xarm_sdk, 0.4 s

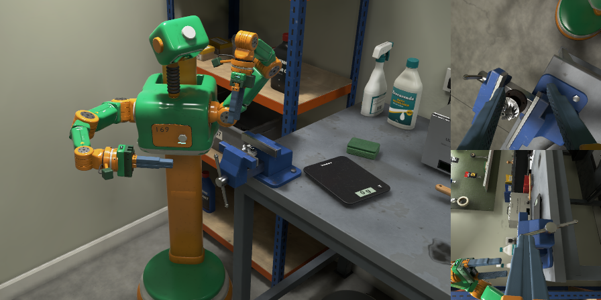R 456 47 1021, -8 99 -7, -1 -7 -100, 0. L 265 215 1073, 24 -13 -96, -94 22 -27, 56. Camera 1660 280 1765, -86 -6 -50, -7 100 1
right.set_servo_cartesian([456.2, 47.4, 1020.9, -94.2, 0.8, 4.3])
right.set_gripper_position(0)
left.set_servo_cartesian([265.2, 215.2, 1073.5, -164.4, -3.9, -104.3])
left.set_gripper_position(595)

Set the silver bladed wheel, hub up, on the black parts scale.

right.set_servo_cartesian([456.1, 47.4, 1021.1, -94.2, 0.8, 4.4])
left.set_servo_cartesian([305.3, 240.0, 1075.3, -166.3, -19.5, -73.7])
